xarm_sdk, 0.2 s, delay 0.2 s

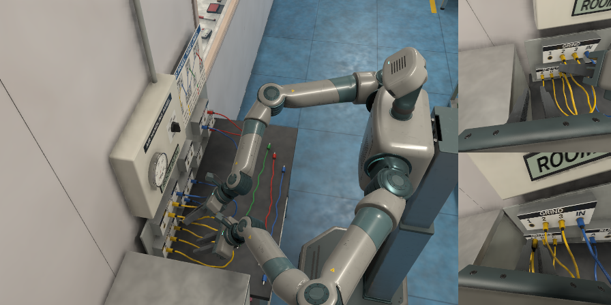R 712 296 217, 70 30 -65, 0 -91 -42, 16. L 638 402 232, 71 0 -70, 0 -100 1, 30. Base. Camera 324 1038 1515, 18 -63 -75, -97 -23 -4
right.set_servo_cartesian([712.4, 295.8, 216.7, -147.0, -39.3, -22.1])
right.set_gripper_position(103)
left.set_servo_cartesian([638.3, 402.2, 231.6, 179.5, -45.3, 0.6])
left.set_gripper_position(196)
base.move(0.0, 0.0, 0.0)

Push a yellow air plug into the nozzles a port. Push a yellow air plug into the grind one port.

right.set_servo_cartesian([749.4, 321.7, 199.4, -144.0, -38.8, -23.6])
right.set_gripper_position(0)
left.set_servo_cartesian([638.0, 401.9, 231.8, 179.5, -45.3, 0.5])
base.move(0.1, 0.0, 0.0)
